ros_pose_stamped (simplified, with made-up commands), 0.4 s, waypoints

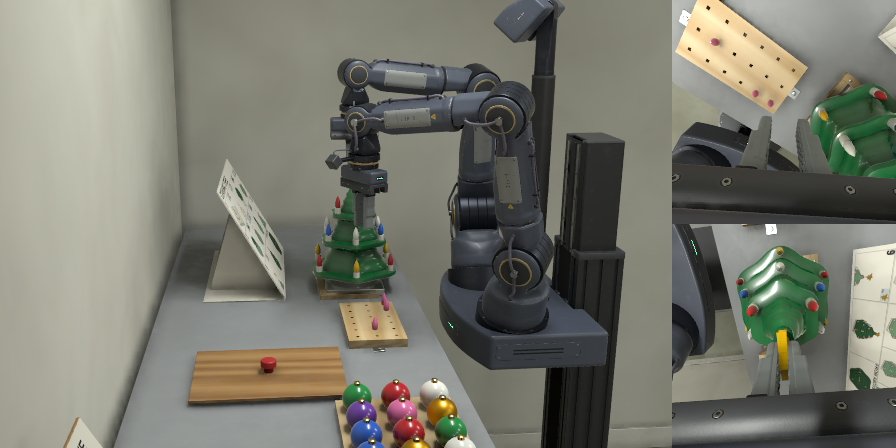R 393 -83 1146, 0 -1 -100, 100 -3 0, 7. L 392 100 1063, 0 0 -100, 50 -86 0, 24. Base. Camera 605 1850 1524, -8 -96 -26, -100 9 0
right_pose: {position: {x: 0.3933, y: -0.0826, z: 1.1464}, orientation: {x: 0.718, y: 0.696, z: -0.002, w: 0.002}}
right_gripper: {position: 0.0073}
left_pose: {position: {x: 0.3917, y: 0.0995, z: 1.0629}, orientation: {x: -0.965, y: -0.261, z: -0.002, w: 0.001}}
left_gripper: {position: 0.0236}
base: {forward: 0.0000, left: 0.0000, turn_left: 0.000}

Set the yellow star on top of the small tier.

right_pose: {position: {x: 0.3932, y: -0.0826, z: 1.1465}, orientation: {x: 0.718, y: 0.697, z: -0.001, w: 0.002}}
right_gripper: {position: 0.0403}
left_pose: {position: {x: 0.3917, y: 0.0996, z: 1.0629}, orientation: {x: -0.966, y: -0.260, z: -0.002, w: 0.001}}
